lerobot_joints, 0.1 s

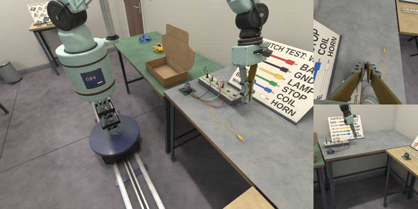R joints -45 55 88 -34 29 -103, 760 609 118, 33 -5 -94, -6 -100 3, 8. Torso joints 272. Base. Camera 1082 -14 613, -68 31 -67, 47 88 -6
{"j1.pos": -45.4, "j2.pos": 55.1, "j3.pos": 87.7, "j4.pos": -33.6, "j5.pos": 29.4, "j6.pos": -103.1, "grip.pos": 4, "t1.pos": 271.7, "forward.pos": 0.0, "left.pos": 0.0, "turn_left.pos": 0.0}

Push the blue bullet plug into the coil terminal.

{"j1.pos": -44.1, "j2.pos": 55.6, "j3.pos": 83.3, "j4.pos": -14.6, "j5.pos": 35.8, "j6.pos": -121.9, "grip.pos": 0, "t1.pos": 271.7, "forward.pos": 0.1, "left.pos": 0.0, "turn_left.pos": 0.0}
